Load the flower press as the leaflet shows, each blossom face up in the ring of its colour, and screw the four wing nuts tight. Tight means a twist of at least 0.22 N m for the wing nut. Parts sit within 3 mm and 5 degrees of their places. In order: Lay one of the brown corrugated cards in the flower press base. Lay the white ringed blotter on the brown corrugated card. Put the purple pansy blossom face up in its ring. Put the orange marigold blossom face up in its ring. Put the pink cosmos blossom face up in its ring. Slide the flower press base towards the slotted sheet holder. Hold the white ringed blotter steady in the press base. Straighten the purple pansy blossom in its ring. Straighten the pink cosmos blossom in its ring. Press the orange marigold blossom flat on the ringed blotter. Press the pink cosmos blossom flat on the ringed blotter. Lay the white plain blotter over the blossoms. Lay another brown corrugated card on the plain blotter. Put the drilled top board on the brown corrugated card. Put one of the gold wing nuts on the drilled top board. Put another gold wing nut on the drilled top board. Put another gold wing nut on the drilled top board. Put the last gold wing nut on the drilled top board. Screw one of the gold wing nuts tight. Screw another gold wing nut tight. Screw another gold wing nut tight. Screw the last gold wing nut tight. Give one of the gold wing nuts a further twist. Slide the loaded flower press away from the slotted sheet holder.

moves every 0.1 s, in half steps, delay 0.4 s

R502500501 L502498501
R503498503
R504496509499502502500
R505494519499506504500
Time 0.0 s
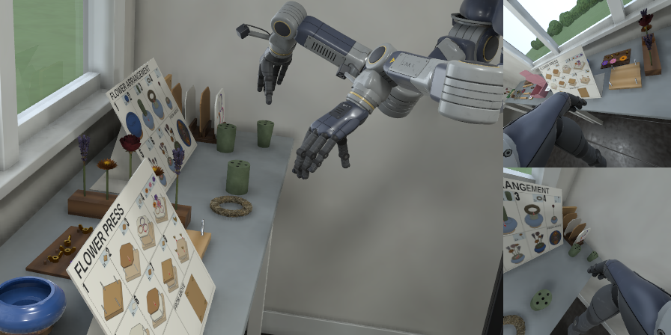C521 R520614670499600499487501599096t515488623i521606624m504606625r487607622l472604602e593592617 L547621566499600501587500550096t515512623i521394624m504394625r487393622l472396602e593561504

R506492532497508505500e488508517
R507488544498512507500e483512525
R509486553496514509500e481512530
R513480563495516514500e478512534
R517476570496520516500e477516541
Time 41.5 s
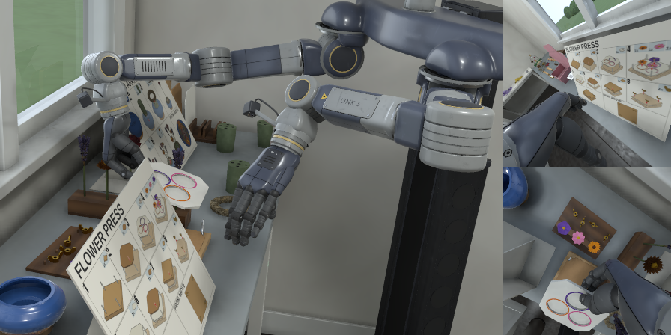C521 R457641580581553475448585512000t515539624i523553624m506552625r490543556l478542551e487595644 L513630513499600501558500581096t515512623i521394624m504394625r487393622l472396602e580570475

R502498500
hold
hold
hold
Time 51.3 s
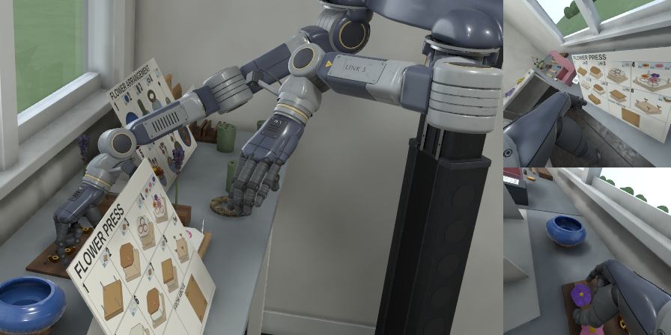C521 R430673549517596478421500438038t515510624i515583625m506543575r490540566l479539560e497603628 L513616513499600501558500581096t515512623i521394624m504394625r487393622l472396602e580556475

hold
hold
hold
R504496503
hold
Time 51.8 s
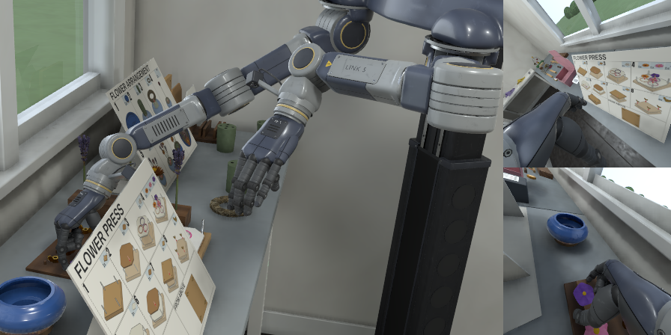C521 R431675549517596478421500438038t515510624i515583625m506543575r490540566l479539560e498603626 L513616513499600501558500581096t515512623i521394624m504394625r487393622l472396602e580556475

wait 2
Rt500505500i500495500
hold
Ri500495500
Rt500504500i500496500
Rt500504500i499500500
Rt500501500i500498500m500500499r500500499l500500499
Rt500499500m500500498
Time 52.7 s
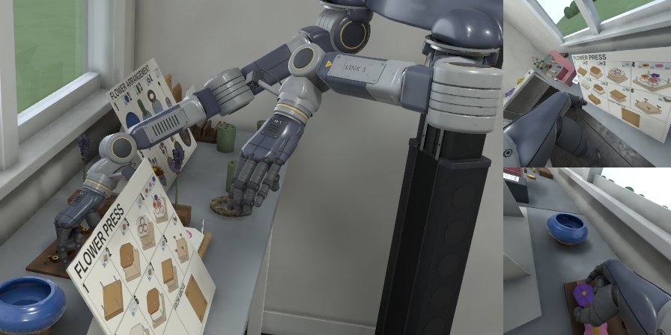C521 R431675549517596478421500438031t515515624i515579626m506543575r490540566l479539560e498603627 L513616513499600501558500581096t515512623i521394624m504394625r487393622l472396602e580556475

Rt500501500i501496500m500500497r500501498l500501498
Rt500501500
Rt500502500
R504494503i499500500m500500502r500500502l500500501
R504486503
R504478503m500500502e490490510
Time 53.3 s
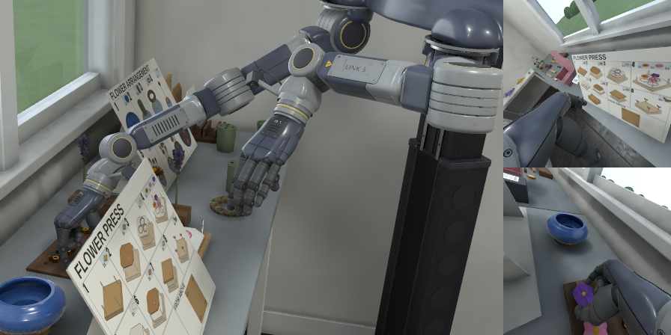C521 R431675549517596478421500438028t515517624i515576626m506543572r490540564l479539558e498603627 L513616513499600501558500581096t515512623i521394624m504394625r487393622l472396602e580556475

R504472503i500499500l500499501
R502474502t499501500
R502480502
R504488503i500498499
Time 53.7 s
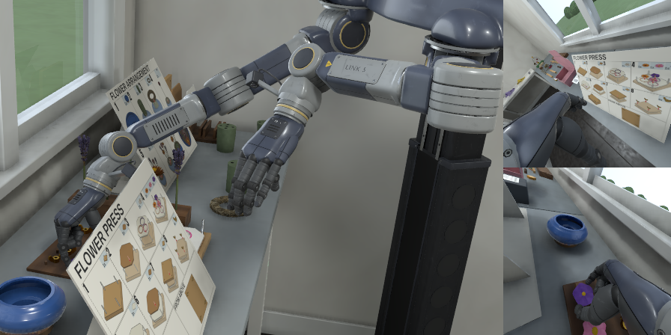C521 R431673549517596478421500438027t515518624i515576626m506543573r490541566l478540559e498603627 L513616513499600501558500581096t515512623i521394624m504394625r487393622l472396602e580556475

Rt500501500l501500500
hold
hold
hold
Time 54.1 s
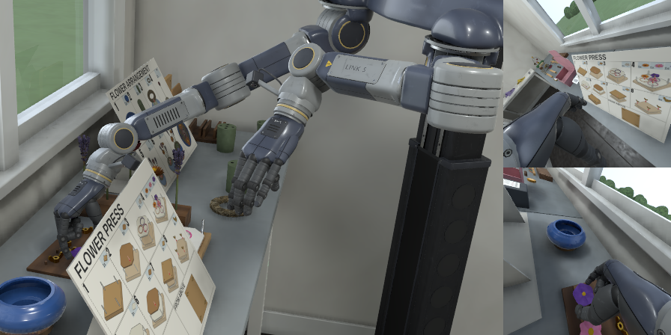C521 R431669549517596478421500438027t515518625i515576626m506543574r490541566l478539560e496601631 L513616513499600501558500581096t515512623i521394624m504394625r487393622l472396602e580556475

hold
R510492502499500506500t500502499
R522484502500500512500i501499500
R540476503499498518500
R556468504498498524500t501502500i501498501
R573464511499500526500i500498500
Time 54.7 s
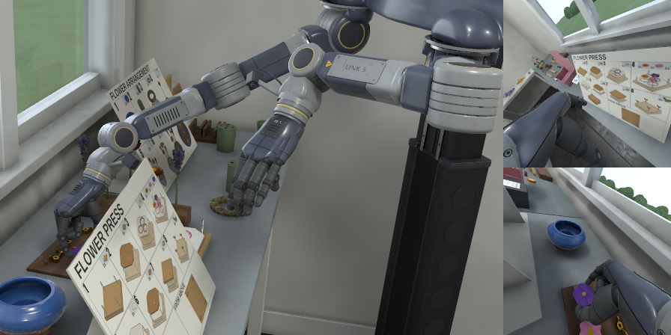C521 R431669549517596478421500438027t515518625i515575625m506543574r490541566l479539560e496601631 L513616513499600501558500581096t515512623i521394624m504394625r487393622l472396602e580556475

R582462517501502527500m500500499r500500498l500500499
R580468531504506523500t500502500m500500498l500501498
R573476548509512516500r500500498e537538552
R557486565513518508500e532528545
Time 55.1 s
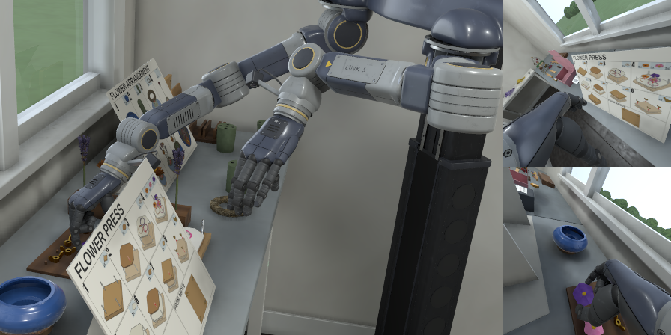C521 R438664549504597478423489438026t515518624i516576625m506543574r490541566l479539560e496604644 L513616513499600501559500581096t515512623i521394624m504394625r487393622l472396602e580556475

R543498577516522501500m500500499e528520538
R531512577521524494500
R524520569525524488500
R519526552523522486500
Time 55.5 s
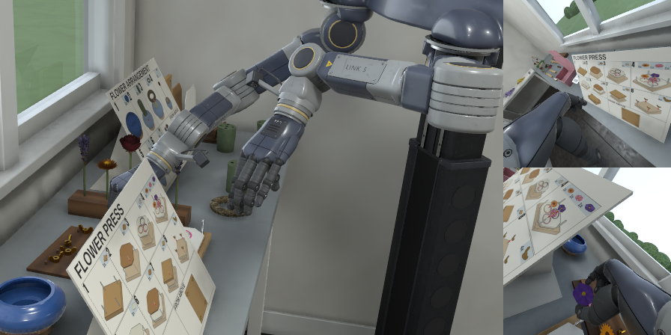C521 R453658556486597481422478441026t515518624i515575625m506543572r490541564l479540558e503612658 L513616513499600501558500581096t515512623i521394624m504394625r487393622l472396602e580556475

R514532535521520486500
R509528520517514487500
R504520511512510492500
R501510504
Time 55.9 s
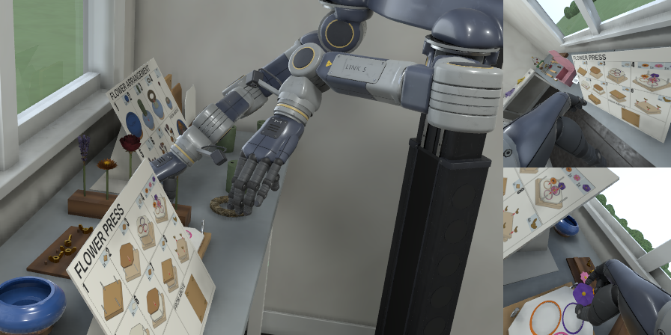C521 R461659573487599496413486453026t515518624i515575625m506543571r490541564l479540558e508616664 L513616513499600501559500581096t515512623i521394624m504394625r487393622l472396602e580556475

R502502502502502498500
hold
hold
hold
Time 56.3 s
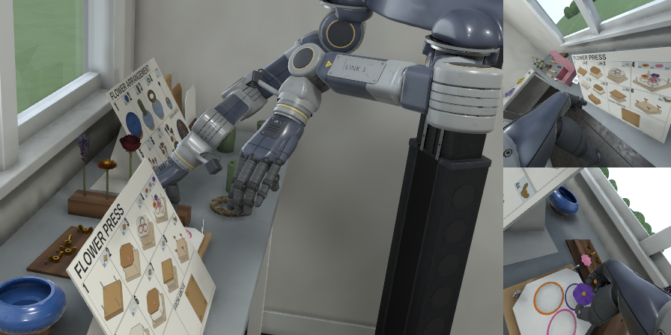C521 R463665578495600509407499462026t515518624i515575625m506543571r490541564l479540558e507616661 L513616513499600501558500581096t515512623i521394624m504394625r487393622l472396602e580556475

hold
hold
R500502500
hold
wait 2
